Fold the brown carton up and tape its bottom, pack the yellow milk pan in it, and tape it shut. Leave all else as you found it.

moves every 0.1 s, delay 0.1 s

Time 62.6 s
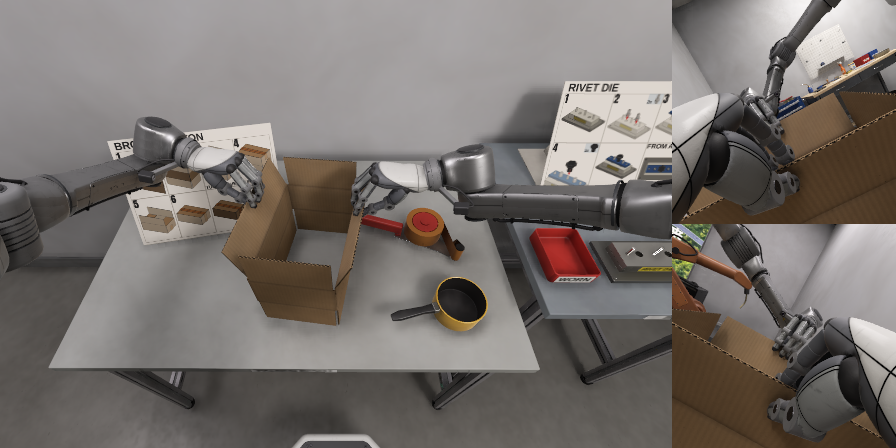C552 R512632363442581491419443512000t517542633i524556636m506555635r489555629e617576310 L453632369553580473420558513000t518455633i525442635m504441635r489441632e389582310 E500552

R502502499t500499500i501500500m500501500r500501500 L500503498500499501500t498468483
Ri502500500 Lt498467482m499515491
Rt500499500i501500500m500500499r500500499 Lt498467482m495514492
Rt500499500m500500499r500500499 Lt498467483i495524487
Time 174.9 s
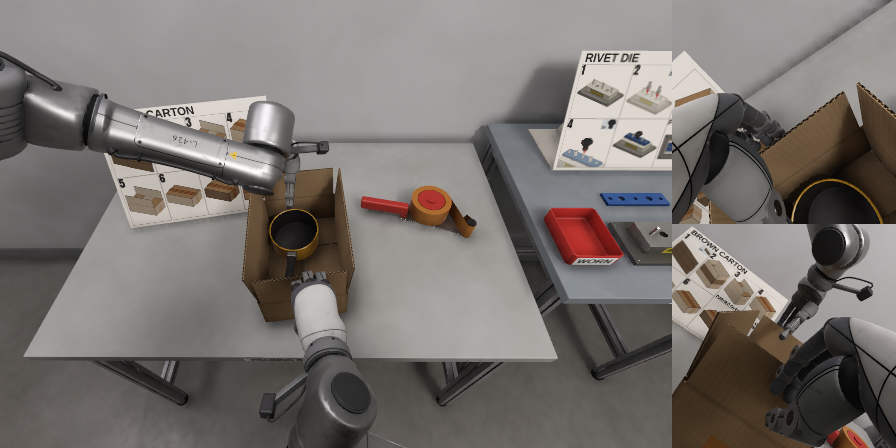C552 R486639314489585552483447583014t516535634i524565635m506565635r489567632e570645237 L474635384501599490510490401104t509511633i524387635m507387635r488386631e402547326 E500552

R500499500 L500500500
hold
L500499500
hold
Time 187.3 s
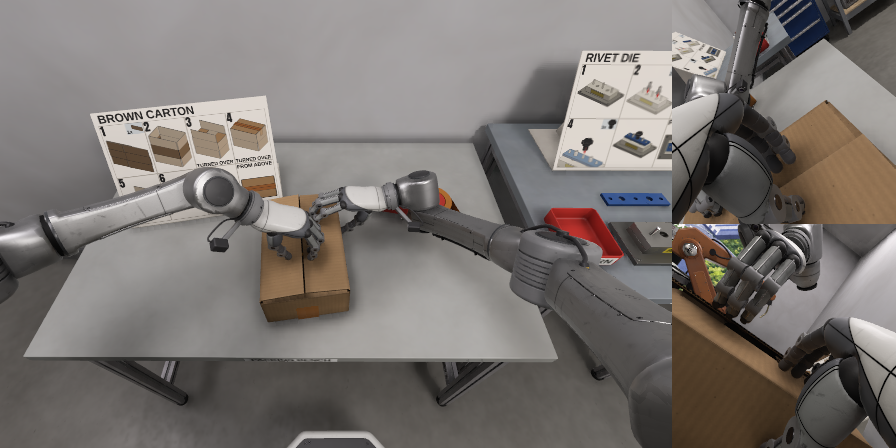C552 R495659374436576493424435492076t511507634i525598635m507600635r488595631e581606312 L480649346508600500401508489031t515473634i525426635m506426635r489426631e379590298 E500552

Rt498504500 L503508500500500505500t501494499
Rt498506500i499493500m500498500
Rt498506500r500499500
R501500498t498506500i500494500
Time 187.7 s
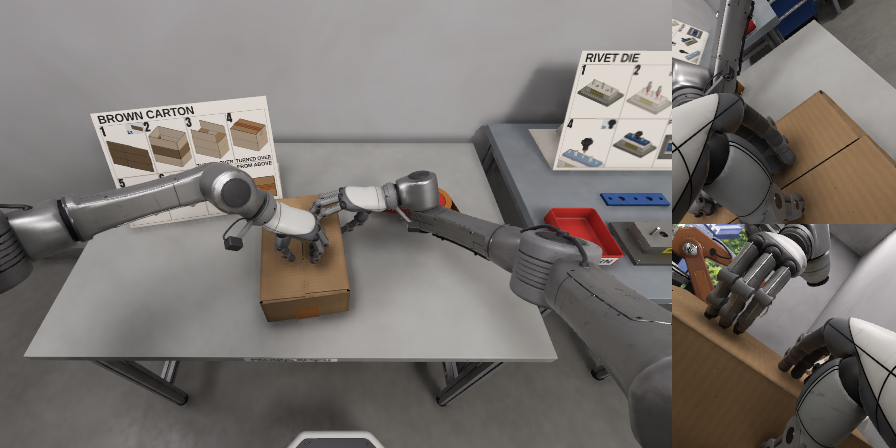C551 R495660374436577493424436492075t511507634i525597635m507599635r488595631e581606312 L481651346500600500401500489030t515472634i525426635m506427635r489426631e384587304 E500552

R514491500500501500500t498506500
R530480502500502500500t498507500m500499500r500499500
R535475504499508498500t500506500i500495500m500497500
R528477504499514497500t500506500i500494500m500496500r500499500
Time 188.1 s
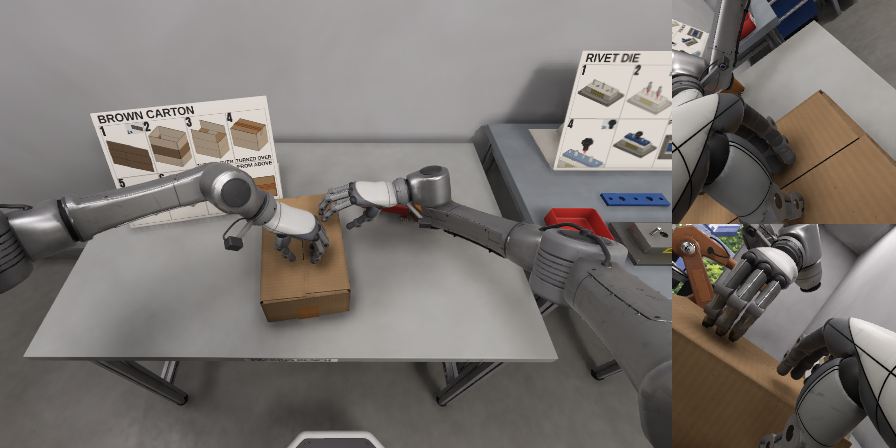C552 R503654375437577495423436494066t512513634i525591636m507598635r488594631e588604311 L481651346500600500401500489029t515472634i525426635m506426635r489426631e384587304 E500552

R521480503499517497500t500499500i500498500m500498500r500498500 Lm501499500
R518480504499519497500t500501500i500497500m500496500r500495500 Lt501496500i500500501
R517481504499519497500t500501500i500497500m500494500r500495500
R517481504499519497500i500497500m500491500r500495500
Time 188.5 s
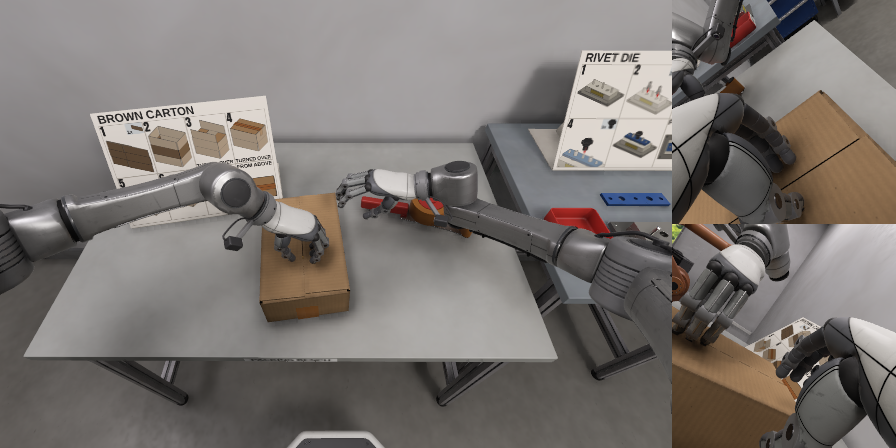C552 R512646378442581509421441515059t513515634i525587635m507594635r488590631e606601305 L481651346500600500401500489029t515472634i525427635m507426635r489426631e383587304 E500552

R517484504499519496500m500495500r500496500 Li500499500m499500500
R516484505498519496500m500495500
R515487505497518496500t501516497i499491499m500496499
R514489506497518496500t500500499i499500500m500499500 Li500498500
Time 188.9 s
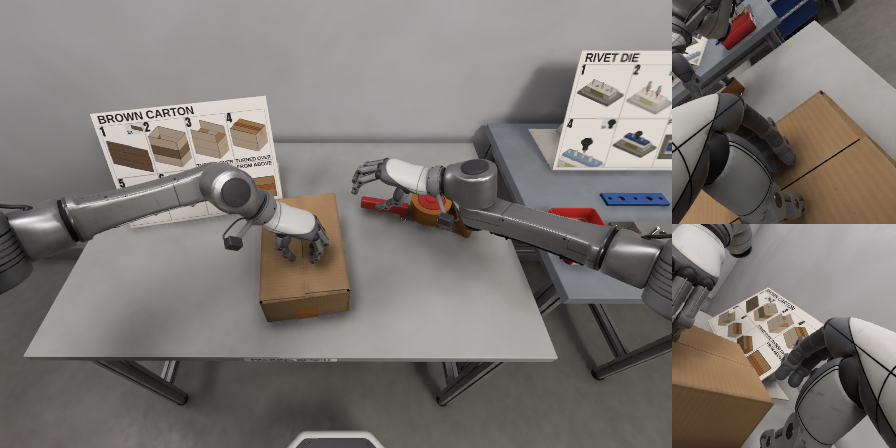C551 R519640380451585522425447539052t513517634i525584635m506586635r489586632e618594299 L481651346500600500401500489030t515472634i525427635m506426635r489426631e383587304 E500552

R512492507497518496500i500502500m500499500
R511494507496518496500 Lt501496499
R510497508495518496500
R510499508494518496500 Lt501497499m500501500
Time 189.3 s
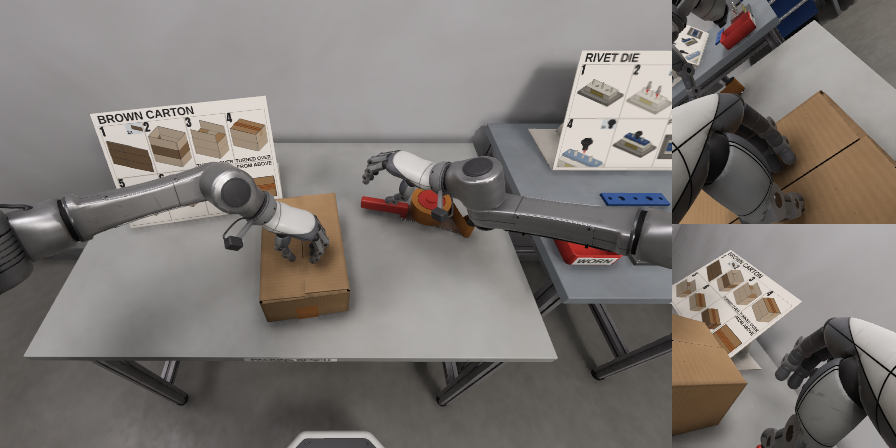C551 R524637384463589528435454560051t513517633i525584635m506584635r488586632e624582301 L481651346500600500401500489030t515472634i525427635m506426635r489426631e383587304 E500552

R510502509494517496500m500501500 Li500498501
R509504510493517496500
R508506510493517496500
R507507510492517496500 Li500497501
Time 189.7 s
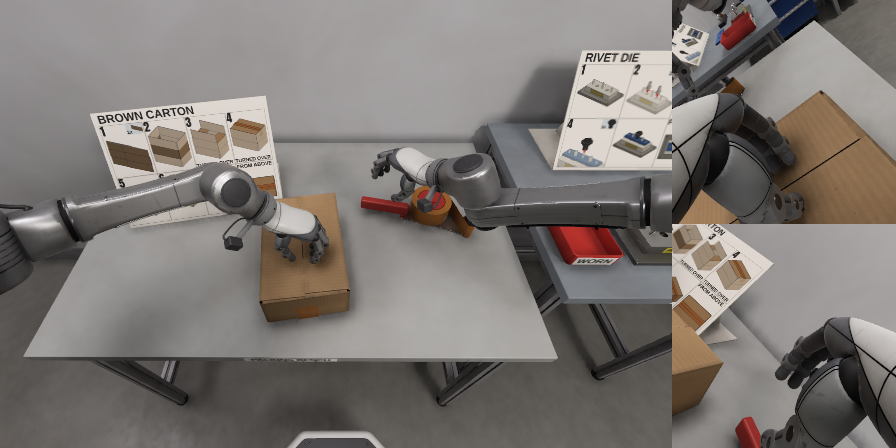C552 R529638388474593527451463579052t513517633i525585635m506585635r488586632e622568309 L481651346500600500401500489029t515472634i525427635m506427635r489426631e383587304 E500552

R507509510492517496500
R506509510492517496500
R506509510492517496500e478484519
R506509511491517496500 Li500496500
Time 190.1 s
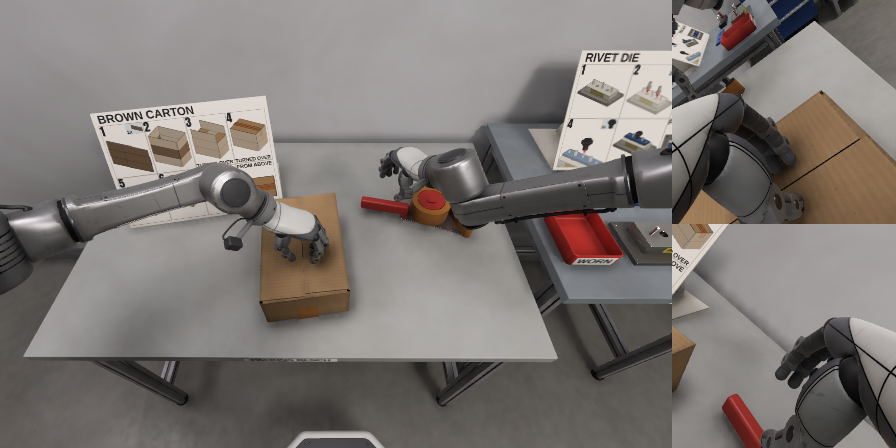C552 R533643392485597521471475593052t513517633i525585635m507585635r488586632e616561316 L481651346500600500401500489029t515472634i525427635m506427635r489426631e383587304 E500552

R506508511491518496500
R505509511492517496500 Lt500498500
R506509511492517496500 Li500497501
R506509512492517497500 Li500497501
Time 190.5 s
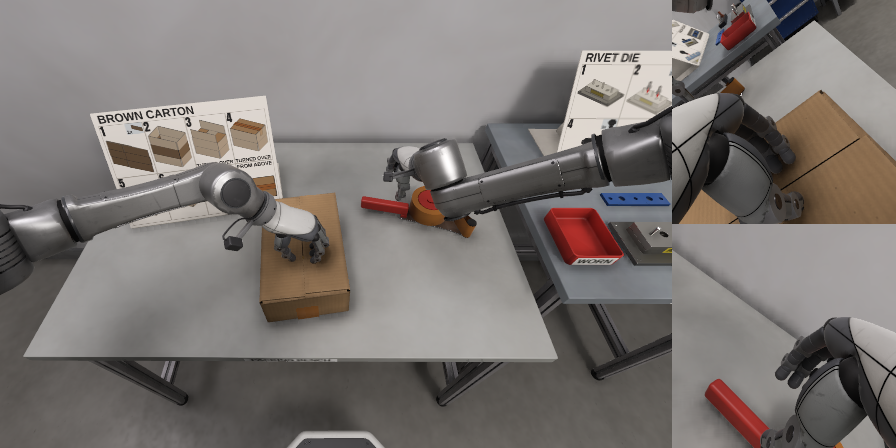C552 R536647397494599512495488599052t513517633i525585635m507585635r488586632e607556322 L481651346500600500401500489029t515471634i525426635m506427635r489426631e383587304 E500552

R506509511492517497500e470496516 Lm500499500
R505509511492517497500e472496513
R503505507494511497500 Lt500499501
R500502502
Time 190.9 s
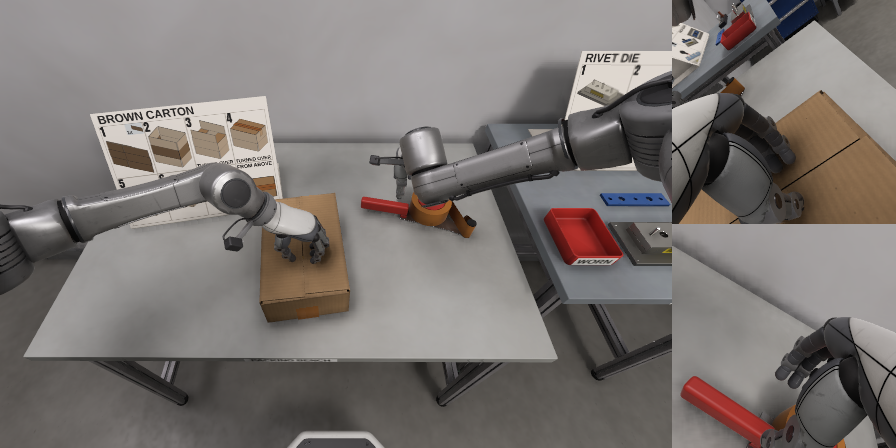C552 R539651401499600502517498599052t513517633i525585635m507585635r489586632e597554328 L481651346500600500401500489029t515471634i525426635m506426635r489426631e383587304 E500552

R500499500500501500500
L500505498i500498501
Lt500501500
R499500500
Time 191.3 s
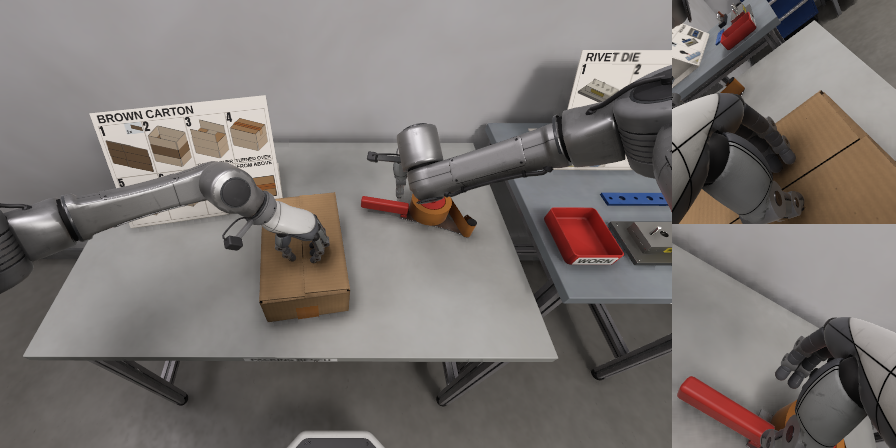C552 R540651401500600500521500598052t513517633i525585635m507585635r488586632e595554328 L481651346500600500401500489029t515471635i525426636m506426635r489426631e383587304 E500552

hold
R500507500t500503501i500497500m500497500r500497500
R500527500t500503500i500499500m500499500r500496500
R500541499t501514498i500493499m500496499r500494500e488533500 Li501497500
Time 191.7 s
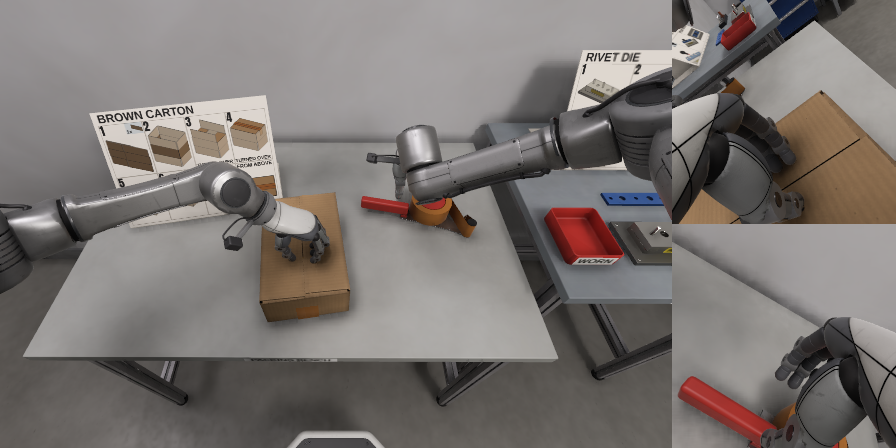C552 R539652402500600500521500598051t513517634i525584635m506585635r489585632e595554328 L481651346500600500401500489029t515471634i525426636m506426635r489426631e383587304 E500552

R500538499t500501500i500498500m500498500r500498500e487530500
R500528499t500502500i500496500m500495500r500496500e490523499 Lt500501499
R500524499t500499501i500497500e490521499
R500519499t500500501i500499500m500501500 Lt500502500
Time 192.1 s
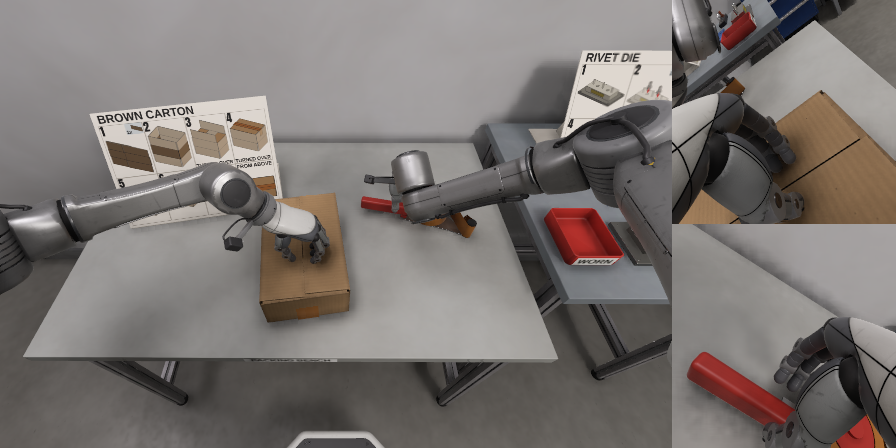C552 R539668401500600499521501598040t514523634i525579635m506580635r489579632e591566328 L481651346500600500401500489030t515472634i525426635m506426635r489426631e383587304 E500552

R500510499t501512498i500494499m500498499
Rt500501500i500499500m500498500 Lt500496500i500502500m500501500
Rt500507499i500496500m500497500 Lt501490498i499505499m500503499
Rt499496501i500502501m500501501r500499500 Lt501486497i499508498m500504499
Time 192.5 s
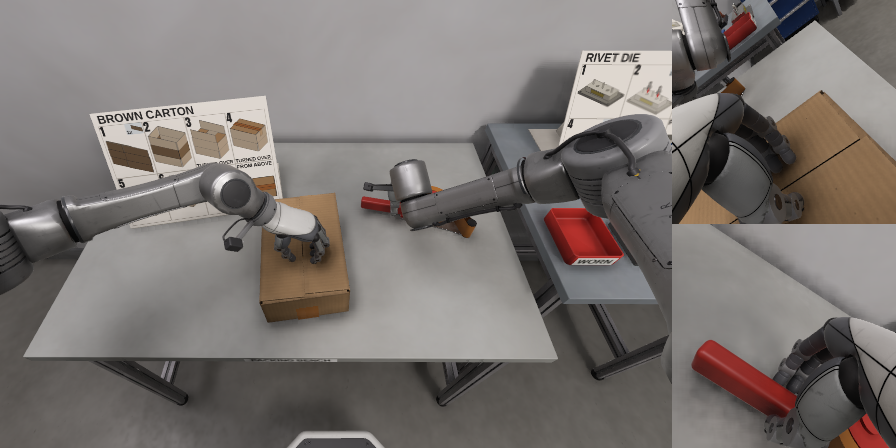C552 R539672401500600500521500598032t515529633i525575635m506578635r489578632e589570327 L481651346500600500401500489030t515472634i525426635m506426635r489426631e383587304 E500552

Rt500501501i500498501m500498501r500495500 Lt501488497i499507498
Rt500502500i500496500m500496500r500495500 Lt500496499i500503499m500501500
Rt501504500i500494500m500495500r500495500 Lt499503501i500499501m500499501
Rt501504500i500494500m500494500r500494500 Lt498505502i500497501
